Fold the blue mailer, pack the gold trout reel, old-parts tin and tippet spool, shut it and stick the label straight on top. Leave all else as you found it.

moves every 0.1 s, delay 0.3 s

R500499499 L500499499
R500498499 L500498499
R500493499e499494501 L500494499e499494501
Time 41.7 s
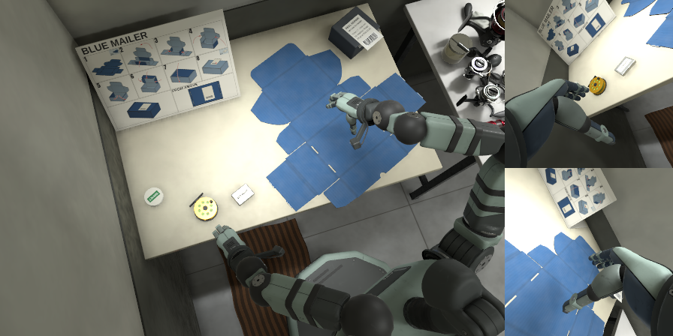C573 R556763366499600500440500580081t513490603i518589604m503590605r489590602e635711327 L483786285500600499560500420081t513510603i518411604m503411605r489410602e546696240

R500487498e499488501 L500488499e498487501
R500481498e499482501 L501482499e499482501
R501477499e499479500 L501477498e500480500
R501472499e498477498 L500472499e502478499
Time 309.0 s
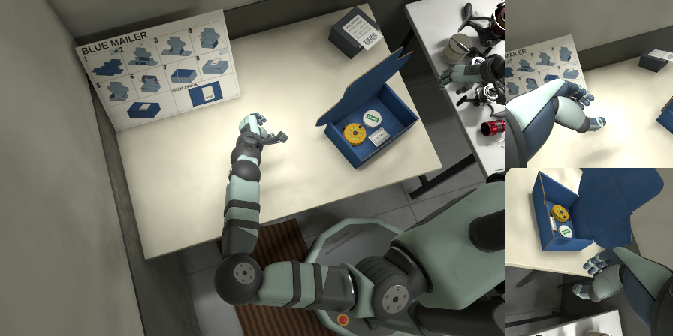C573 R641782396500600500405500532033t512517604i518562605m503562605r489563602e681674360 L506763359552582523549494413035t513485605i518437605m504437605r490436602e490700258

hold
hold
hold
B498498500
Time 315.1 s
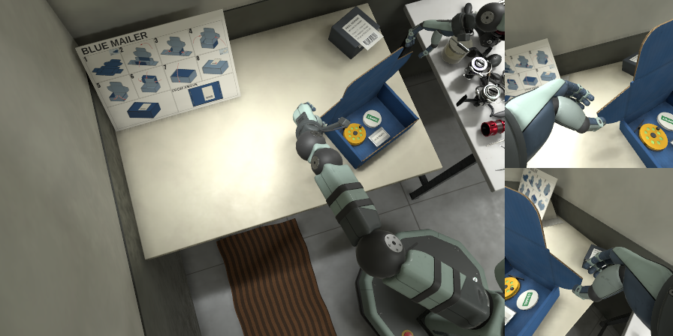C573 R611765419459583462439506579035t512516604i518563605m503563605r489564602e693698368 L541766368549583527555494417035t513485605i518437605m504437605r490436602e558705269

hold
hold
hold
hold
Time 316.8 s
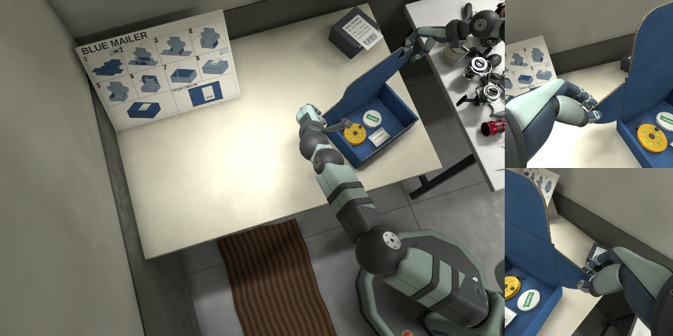C573 R610769418459583462439506579010t513527604i518549606m503549605r489549602e691700368 L543770369549583527555495417009t513471605i517451605m504449605r490451602e558707270

Rt500505500i500499499 Lt500499499i500504499m500504500
Rt500503499i500497499m501499499r500497500 Li500501499m500505500
Rt501510496i499493498m501498498r500496500 Lt500491497i500505498m500501499r500503500
Rt502516493i499489496m501496497 Lt501483495i499508498m500501499r500504500
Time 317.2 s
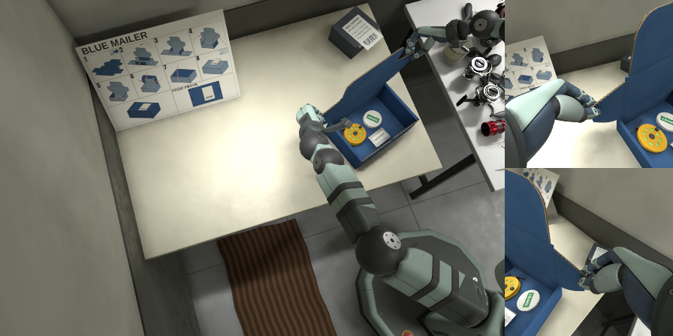C573 R610769418459583462439506579001t513530605i518544606m503544606r489543602e691700368 L543770369549583527555495417001t513467606i518455606m504453606r490457603e558707270

Rt502517493i499488495m500495497 Lt502477492i499511496m500503498
Ri499488495m500494498 Lt502478491i499513495m500505497
Li499514494
Rt502517493 Lt502480492m500506497
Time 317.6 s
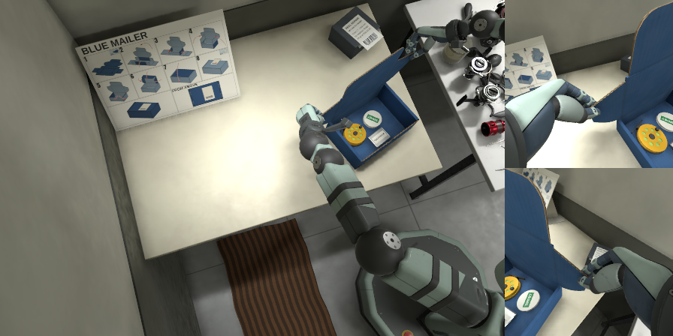C573 R610769418459583462439506579000t513532604i518543606m504544605r489539603e691700368 L543770369549583527555495417000t513466605i518455606m504454606r489460603e558707270

hold
hold
R501498497497506498500 L502498499496494498500
R501498495494512495500 L503498499492488495500
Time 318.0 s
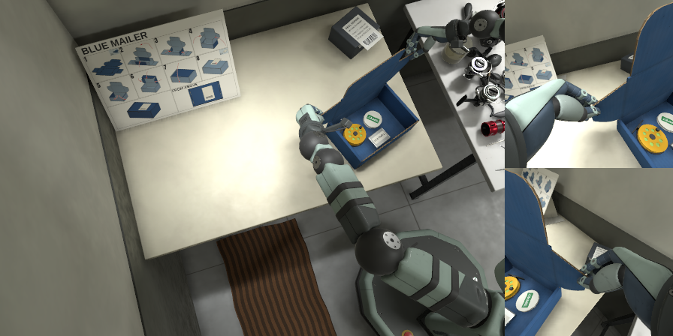C573 R610769418459583462439506579000t513532604i520542605m503543605r489539602e691700368 L543770369549583527555495417000t514466605i522456606m503454605r490461602e558707270

R502498494492515494500 L504498499491486494500
R502498493492516494500 L505498499491485494500t503478491
R502498492493517494500 L507498498493485495500
R502498490494518495500 L509498496495484496500
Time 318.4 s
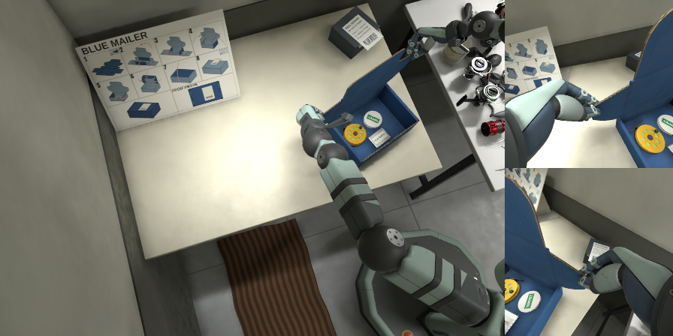C573 R610769417459582462449514585000t513532604i520541605m503544606r489539602e690698367 L543770369550583527564486425000t513466605i522457606m503454605r490461602e559706272

R501498486496518497500t505518493m501492496 L512498494496483497500t505479491m501509496e501497500
R501497484497518498500 L514497494498482498500
R500497482498518499500 L517498494499482498500
R498498482498519500500 L518498496500483498500t507479491i495513494
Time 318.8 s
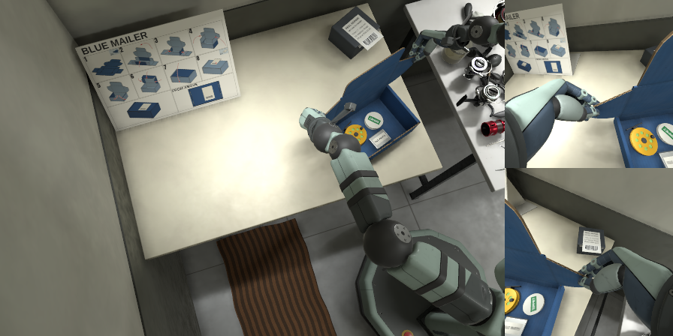C573 R611769415455582465473526593000t511532604i520540605m503545606r489539602e689692364 L545770368548582530579475444000t511465605i522458605m503452606r490461602e561702274

R498499481498519501500t507518493 L519499497500483498500
R498499481499519502500 L519499497501482498500
R498500482499518502500 L518500496502482498500t509479491i501512495m500507496
R497500483499518503500i496488495m500494497 L517501496502482498500
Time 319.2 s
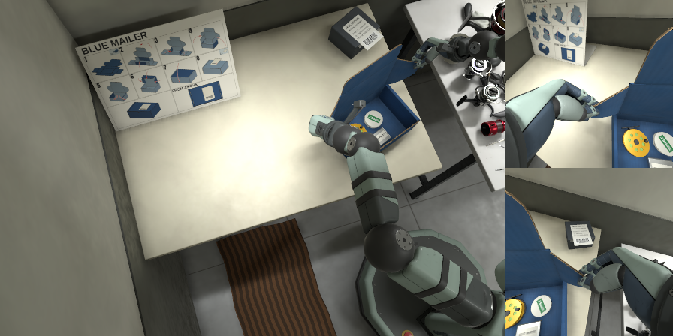C573 R612768409448582476500529596000t512532604i521542605m504544605r489539602e688686361 L549769366541582541590472467000t511465605i518456606m504453606r490461602e561700272

R497500484499519503500 L517501497502482498500
R496501484499519503500 L517502499503482497500t507479491i498514494
R495501483499518504500i493487494m500495497 L517502500504482497500
R495502483500518505500 L517503500504482498500i495516493
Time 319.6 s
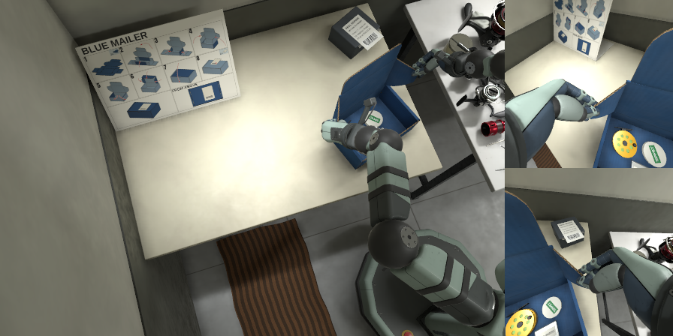C573 R611768403440580490525530592000t515531605i522542606m503543605r489539602e685683358 L555769364530580552595470491000t512465605i519456606m504454605r490461602e562698273

R494503484500518506500 L517503500504483498500
R494504485500518507500 L517504501505483497500
R494504485499517507500 L516505501506483497500
R495506484500515508500 L516506500507484498500
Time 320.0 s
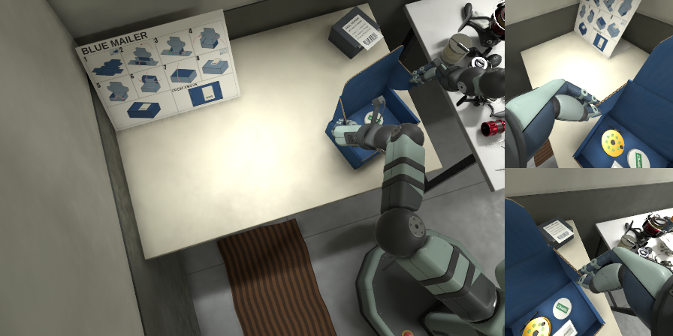C573 R610769398435576507548533581000t515530605i521542606m503543605r489539602e679682355 L561769364516576563593468515000t515466605i522456606m504453605r490461602e566698279

R499511484503508511500 L516510497509489500500e509503511
R505515484506499514500e505511510 L515515492513495502500e502505504
R508519483508494516500e509514514 L514519488516500504500e495512499
R509522484509493516500t503522491i496488494 L514523486516502506500e494517500
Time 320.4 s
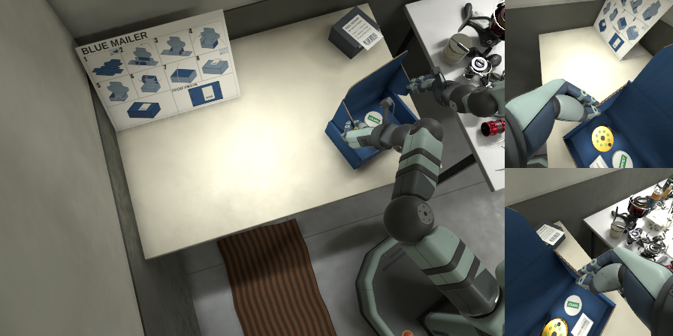C573 R608770392431569524562538569001t515529605i521542606m502544605r489539602e672684352 L566771364501570571587464534000t514467605i520456606m503453605r490461602e571699285

R508524485509492515500 L512526486515502508500e500523508
R508527487510492514500i498490496 L511530487514501510500
R509529489512492513500i502494498 L510532488511499512500e522535528
R509527490513493511500 L510529490509497512500e539532537
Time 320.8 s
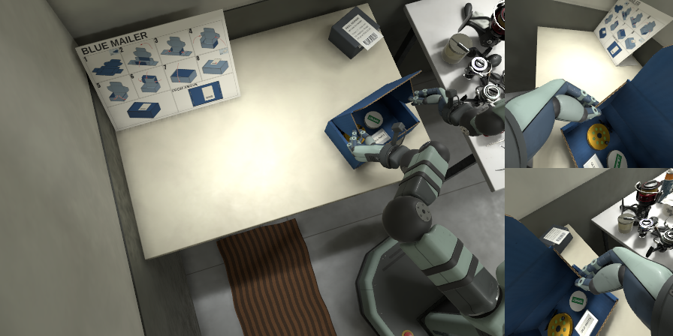C573 R611777387417549527549539578003t513527605i516542605m502545605r489539602e674689356 L571778358494553585590465528001t514467605i520456606m504452605r490461602e571703286

R506516493508495507500i500491497 L508517495506498508500e532519525
R502506496 L505506499e513508510
Le501501501
hold
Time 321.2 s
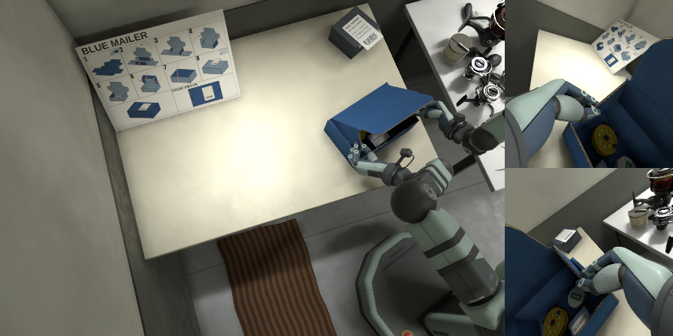C573 R615788383408530526536531588005t512527605i517542605m502545606r489539602e670703359 L573789354484537592594477525000t513467605i520456606m504453605r490461602e580715297

R499500496 Lt507477490i496515493m500506498
hold
Rt503515495i500495498m501495498 L502501500499502500500
Rt500503500i500499500m500499500 L500501498499505501500e498493498
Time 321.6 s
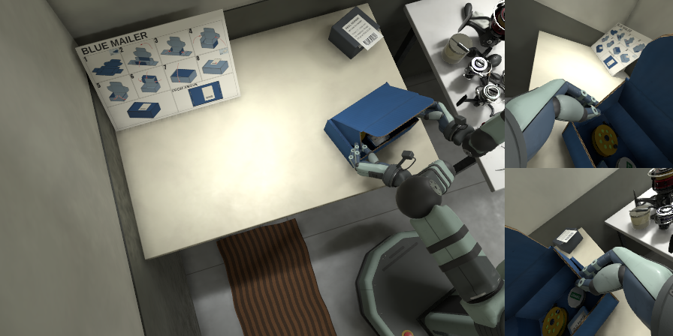C573 R615788383408529526535530589005t513527605i517543606m502546606r489539602e670705360 L573789354483536592594478526000t513467605i520456606m503454605r490461602e584717300

Rt500499500i500501500m500501500r500501500 L498501497498507502500
L497501497497508502500e498486498
Rt500500499m500502500r500502500 L498500497498507502500
Rt500500499i500501500r500502500 L500500497498504501500
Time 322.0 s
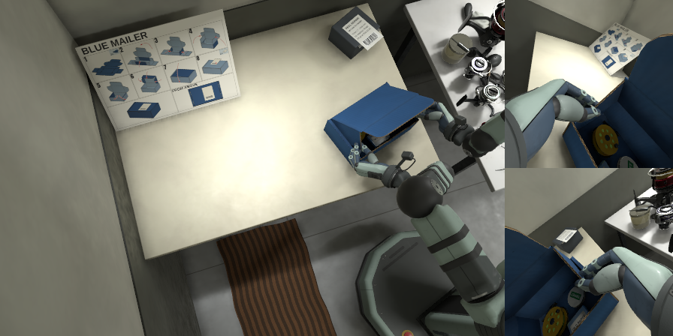C573 R615788383408529526534531589007t513525606i518544606m502546606r489539602e670705360 L573789354486536592595480522000t513467605i520456606m503453605r490461602e584716300

Rt501497499i499505500m500504499r500505500
Rt501495499i500512499m500507499r500510500
Rt500493500i500517499m501510500r500514500
Rt500496500i500516498r501509500
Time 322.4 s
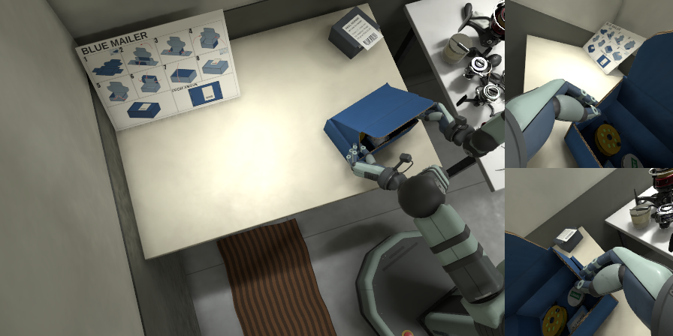C573 R615788382408529525534531589010t512523605i517544606m502548606r489541602e669705359 L572789353491538592597484516000t513467605i520456606m503454605r490461602e583713299

Rt499500500i500506500m501505500r500506500
R500499498t500503500i500499501m500502500r500506500
Ri501496501 L501500498
Rm500499500
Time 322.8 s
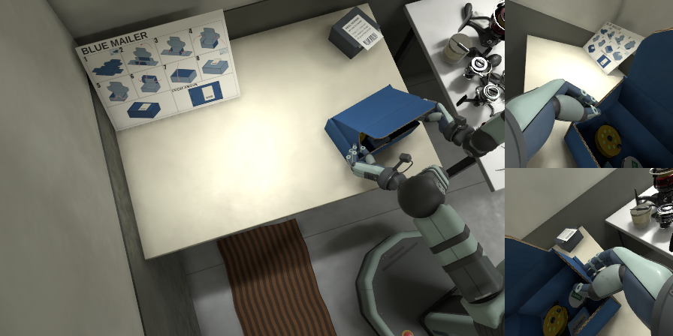C573 R614788382408529525534531589029t513518605i517562604m503557605r490553602e669705359 L572789353491538592597484517000t513467605i520456606m503454605r490461602e583712299

hold
Ri500499500
hold
L501503498500501500500
Rt500501499 L500505498500502500500
L500506498499502500500
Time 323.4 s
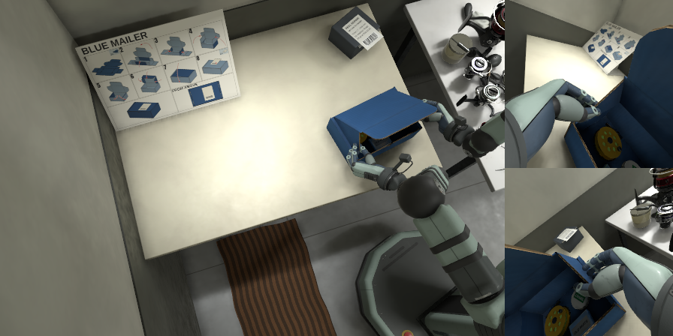C573 R614788382408529525534531589025t513520605i518558605m503558605r489559602e669705359 L572789353491538592597484516000t513467605i520456606m503454605r490461602e583712299

L500506498
Rt500501500 L500506498
L500506499
L500507499
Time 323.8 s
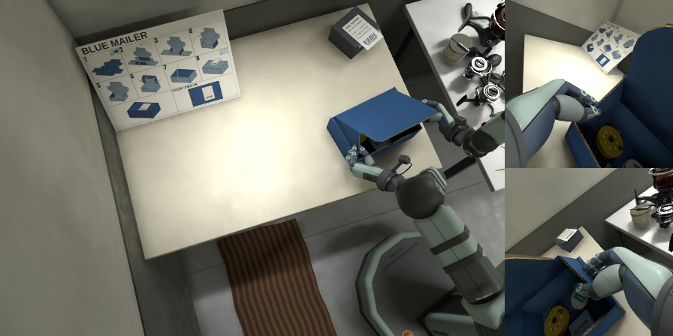C573 R615788382408529525534531589025t513521604i518558605m503558605r489559602e669705359 L572790353493538592598484514000t514467605i520456606m503454605r490461602e583713299

L500508499
hold
L501508499t500477490i497512495
hold
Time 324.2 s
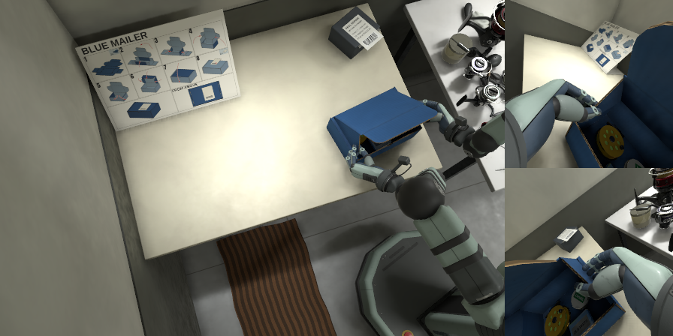C573 R615788382408529525534531589024t513521604i518558605m503558605r489559602e669705359 L572791353493538592598485514000t515467605i519456606m503455605r490463602e583714299

hold
hold
Re510503507 L501509499
R499500499e521509515 L501510499
Re526512517
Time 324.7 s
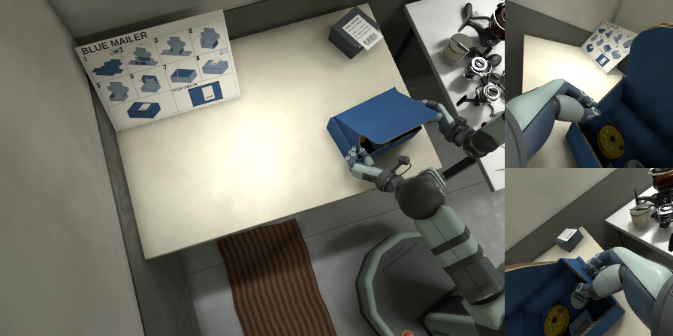C573 R615788382408529525534531589024t513521604i518558605m503558605r489559602e669705359 L572791353493538592598485514000t513467605i517456606m503455605r490464601e583714299

Rt500499500e527513516
Re527513513
Re524513511
Re523513509
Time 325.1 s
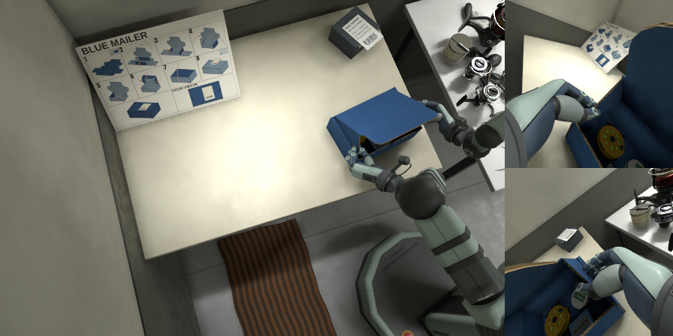C573 R615788382408529525534531589024t513521604i518558605m503558605r489559602e676708364 L572791353493538592598486514000t512467605i517457606m503455605r491464601e583714299

R502498493t500496500i500504500m500504500r500504500e521513508
R508495481t500493500i500508500m500508500r500507500e521516506
R514491478499497498500t500490500i500510500m500510500r500510500
R518488486498493494500t500489500i500511500m500511500r500511500
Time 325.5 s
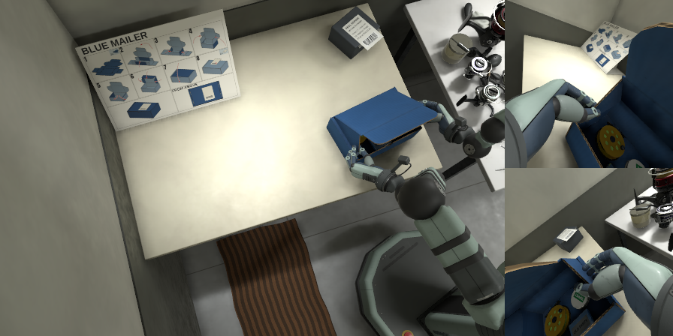C573 R615788382408529525534531589025t512520604i518558605m503558605r489559602e688715370 L572791353493538592598485514000t512468605i517457606m503455605r491464601e583714299

R520487494497489491500t500489500i500511500m500511500r500511500
R522488498496487489500t500489500i500511500m500511500r500511500
R522488500495487488500t500491500i500509500m500509500r500509500
R523488501495486487500
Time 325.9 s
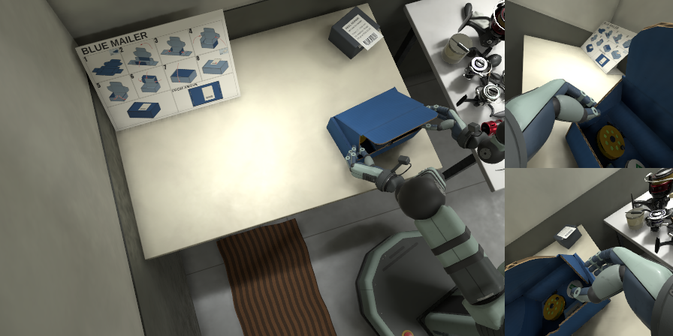C573 R622784375408534518530531590049t512509604i518570605m503570605r489571602e697715372 L572791353493538592598486514000t512467605i517457606m503455605r491464601e583714299

R521487502495486487500
R517485502495486488500
R511484502497486488500
R506482502500486487500 L500510498
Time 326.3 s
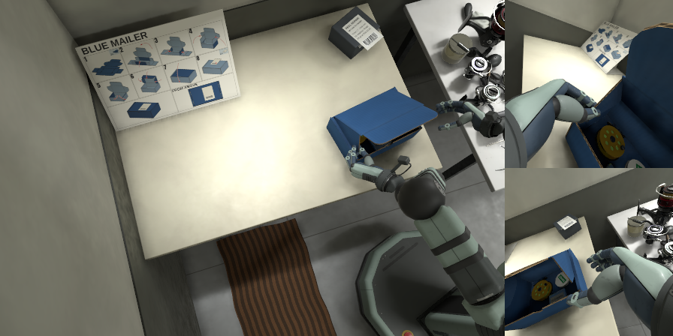C573 R632779374414551497516533593069t512499604i518581605m503580605r489581602e705693368 L572791353493538592598485514000t512467605i517457606m503455605r491464601e583714299

R500480504502486487500
R495479504503486487500
R491478505503486487500 L501510498
R490477505503487487500
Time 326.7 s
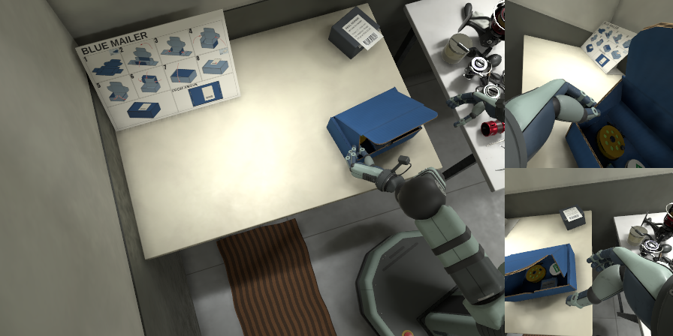C573 R637772374427565479503534594070t512498604i518581605m503581605r489581602e715682362 L572791353493538592598485514000t512467605i517457606m503455605r491464601e583714299

R490476504504487487500
R490476504504486487500
R488478504503486487500
R486480503503486487500
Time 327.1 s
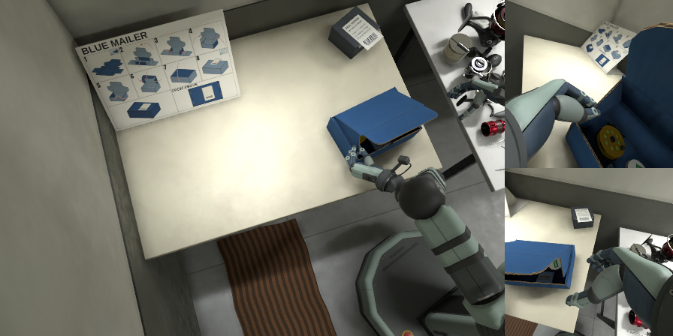C573 R635763376446579469490530595070t512498604i518581605m503581605r489581602e713672354 L572791353493538592598486514000t512467605i517457606m503455605r491465601e583714299

R484483502504486488500
R480485501506486489500
R475489500508486490500
R470493499509486491500
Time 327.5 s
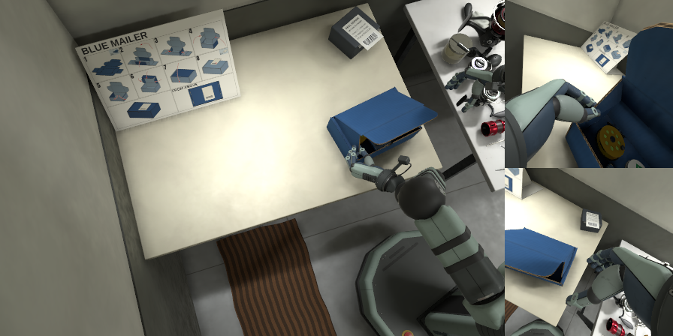C573 R631754377469588465475528593070t512498604i518581605m503581605r489581602e705665347 L572791353493538592598486514000t512467605i517457606m503455605r491465601e583714299

R467496498509486491500
R467499497509486491500
R468502497508488493500
R471505498507491495500
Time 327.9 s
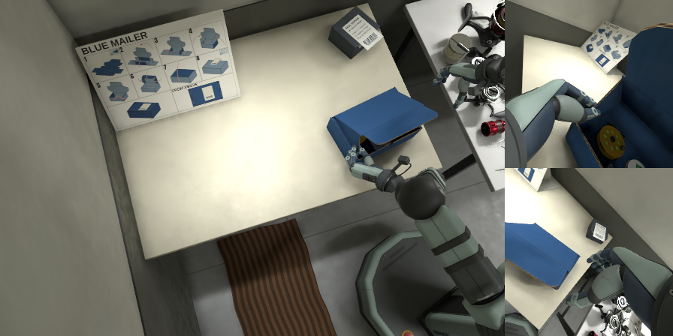C573 R621750377490595472460522589070t512498604i518581605m503581605r489581602e692663341 L572791353493538592598486514000t512467605i517457606m503455605r491465601e583714299

R474508498506493497500
R475511498504494497500e477515500
R475513498504495498500e478517502
R476514499504495498500
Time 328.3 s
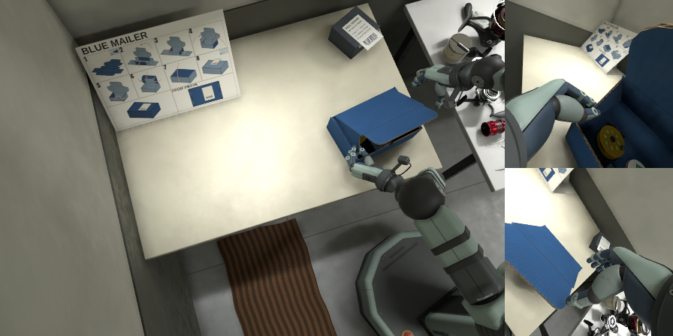C573 R608752376503598482448517584070t512498604i518581605m503581605r489581602e677665336 L572791353493538592598485514000t512467605i517457606m503455605r491465601e583714299

R481511499503496499500 L501510498
R490505499502498499500
R498501500501500500500
hold
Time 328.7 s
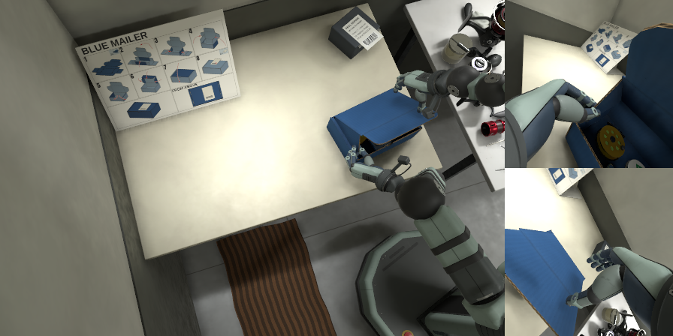C573 R598757376508599488442514580070t512498604i518581605m503581605r489581602e667672336 L572791353493538592598485514000t512468605i517457606m503455605r491465601e583714299

hold
hold
hold
R499501502
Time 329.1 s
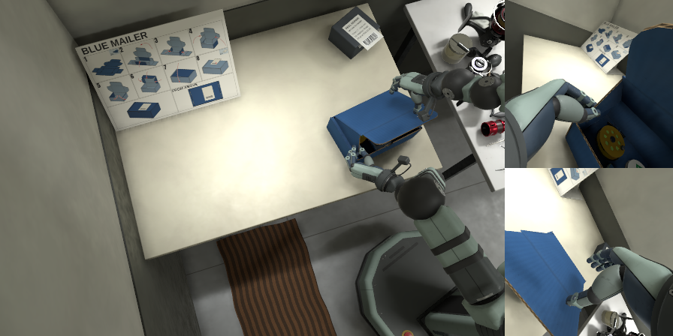C573 R597758376508599489441514580070t512498604i518581605m503581605r489581602e665673335 L572791353493538592598485514000t512468605i517457606m503455605r491465601e583714299

hold
R499501502
hold
hold
R503508493
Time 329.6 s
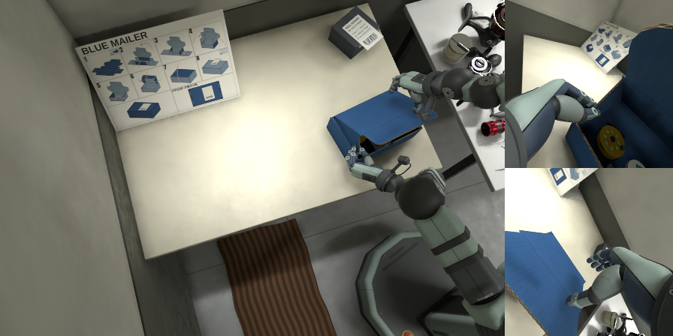C573 R597758376508599489441513580070t512498604i518581605m503581605r489581602e665674335 L572791353493538592598485514000t512468605i517457606m503455605r491465601e583714299

R507517486
R508520484501500501500
R507521485502500502500
R505523488504500503500
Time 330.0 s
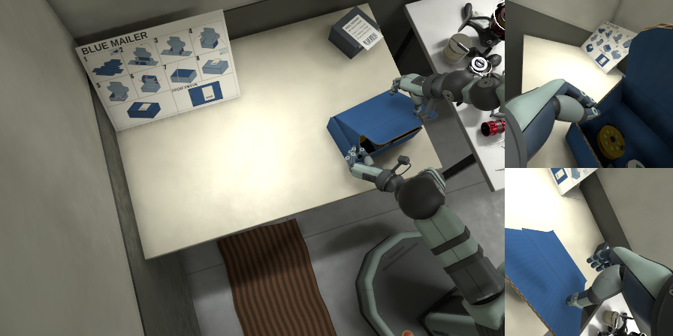C573 R598760374508599489441514580070t512498604i518581605m503581605r489581602e665674335 L572791353493538592598485514000t512468605i517457606m503455605r491465601e583714299

R504525491506500503500t501499500
R502523495506500504500
R500519499505500503500 L501510498
R499512500
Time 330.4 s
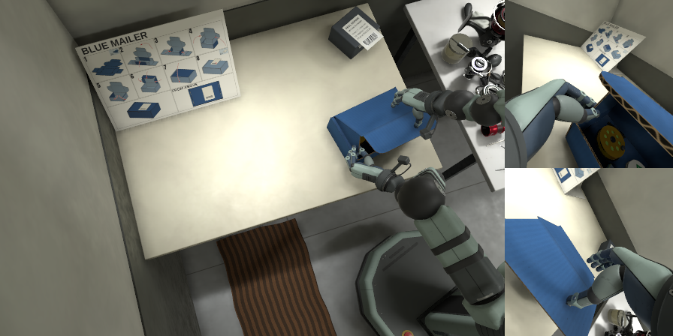C573 R601768369504600493441508581070t512498604i518581605m503581605r489581602e665674335 L572791353493538592598485514000t511468605i517457606m503455605r491465600e583714299

hold
hold
hold
R501505499506500505500t501504500i500497500m500497500r500497500
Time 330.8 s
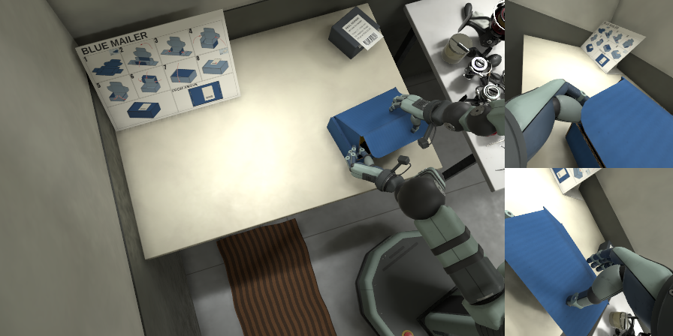C573 R601774369501600499441502581070t512498604i518581605m503581605r489581602e662676335 L572791353493539592598485514000t511468605i517457606m503455605r491465600e583714299

R501507498511501509500t501503501i500499500m500499500r500495500e496505500
R501507498513501509500t501509501i500496501m500498500e495509504
R501507499513500509500t501516501i500492501m500495500e494511505
R500505500509499506500t502520499i499489500m500494499e495508503
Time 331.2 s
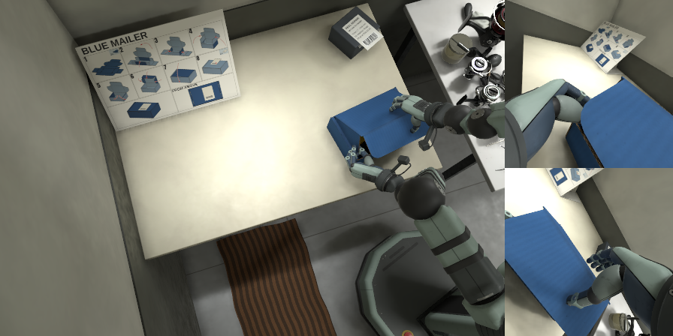C573 R601775369497600505442494581067t512500604i518579605m503579605r489580602e662676334 L572791353493539592598485514000t511468605i517457606m503455605r491465600e583714299

Rm500495500
Rt501493499i500503499m500501500
Rt501490499
Rt501489499i501504499
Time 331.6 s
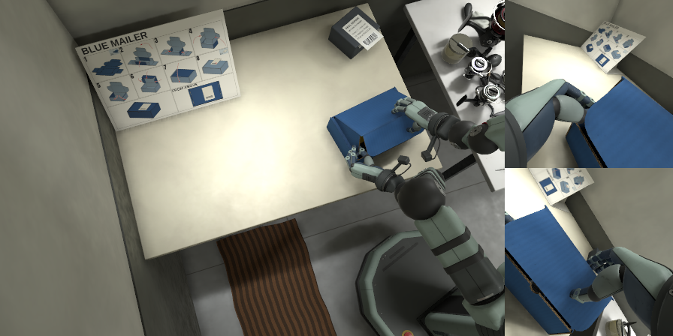C573 R601776369487597519443477579051t512510605i517573606m503574605r489577602e660679336 L572791353493538592598485514000t511468605i517457606m503455605r491465600e583714299

R499502500499500499500i500501500
R499501500495501496500t501492499i500503500m500504500r500503500
R498499501490501493500t500493499i500503500r500504500
R498497501489500492500t500494500
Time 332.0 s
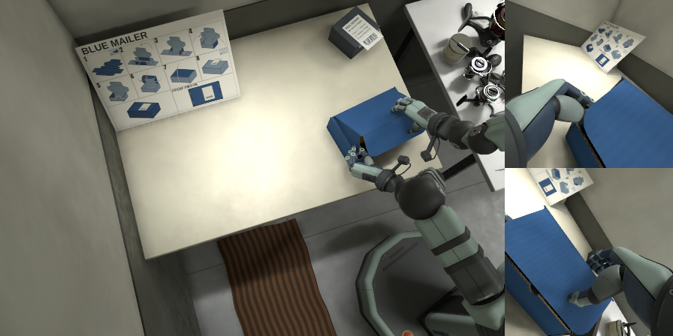C573 R601776369487597519443477579062t513501604i518577605m503576605r489577602e660679336 L572791353493538592598485514000t511468605i517457606m503455605r491466600e583714299

R499497501490500493500t500498500
R499498500494500496500
Rt500502500
Rt500503501
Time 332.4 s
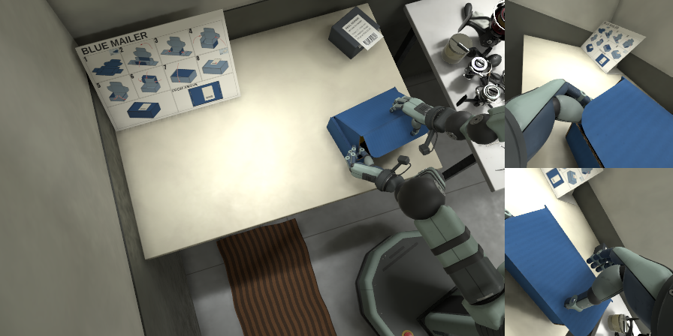C573 R601775369496600506442493581073t513493604i518579605m503579605r489580602e663678338 L572791353493539592598485514000t511468605i517457606m503455605r491466600e583714299

R499501500500500500500t500504501
Rt500504501
Rt500505501 L500500500500500500500t502483494i500508496m500503498r499497501
Rt500505501 L500499499500500499500t501495499i500502499m500501500r500499500
Rt500506501 L501498499t500501500i499500500m501500500
